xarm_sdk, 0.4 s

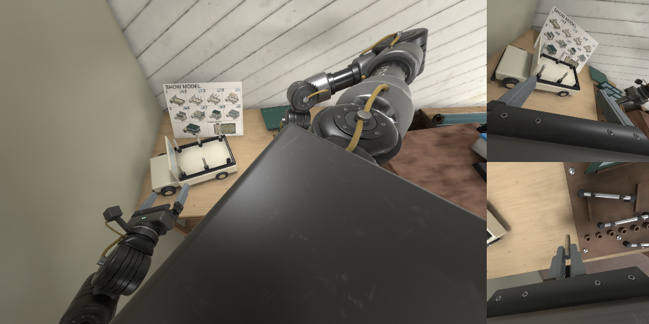R 207 -485 191, -1 0 -100, -74 -67 1, 11. L 386 -69 317, 52 -77 -38, -68 -64 36, 110. Base. Head -52 57. Camera 93 -55 787, 33 -42 -84, -79 -62 0
right.set_servo_cartesian([206.8, -485.0, 190.9, 179.6, 0.1, -47.8])
right.set_gripper_position(83)
left.set_servo_cartesian([386.0, -68.7, 316.9, 136.2, -58.6, -7.7])
left.set_gripper_position(850)
base.move(0.0, 0.0, 0.0)
head.move(-52.0, 57.4)

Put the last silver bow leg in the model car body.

right.set_servo_cartesian([297.7, -431.8, 202.0, 179.7, 0.2, -47.8])
right.set_gripper_position(0)
left.set_servo_cartesian([385.7, -68.2, 316.9, 136.1, -58.6, -7.7])
base.move(0.1, -0.1, 0.0)
head.move(-51.9, 57.4)
